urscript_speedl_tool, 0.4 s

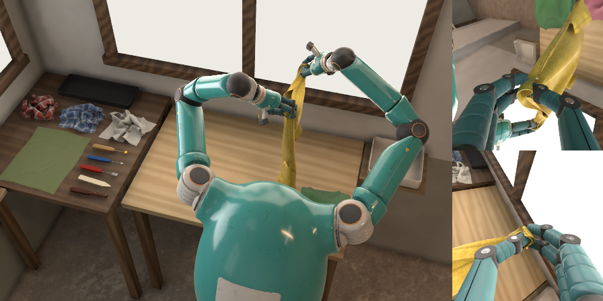R 245 1173 1408, -35 66 66, 67 -32 67, 0, tips 0 -4 142, 12 7 145, -12 5 145. L 171 1174 1186, 67 71 22, -73 57 38, 0, tips 0 3 141, 12 -7 144, -12 -8 145. Base. Camera 2407, -2 75 66, 100 2 0

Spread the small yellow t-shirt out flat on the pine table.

speedl(in_tool([0.000, 0.000, 0.000, 0.00, 0.00, 0.00]), a=5) # right
rq_move(255) # right
set_thumb([0.000, 0.000, 0.000]) # right
set_index([0.000, 0.000, 0.000]) # right
set_middle([0.000, 0.000, 0.000]) # right
speedl(in_tool([0.000, 0.000, 0.000, 0.00, 0.00, 0.00]), a=5) # left
rq_move(255) # left
set_thumb([0.000, 0.000, 0.000]) # left
set_index([0.000, 0.000, 0.000]) # left
set_middle([0.000, 0.000, 0.000]) # left
set_base([0.000, 0.000, 0.000])
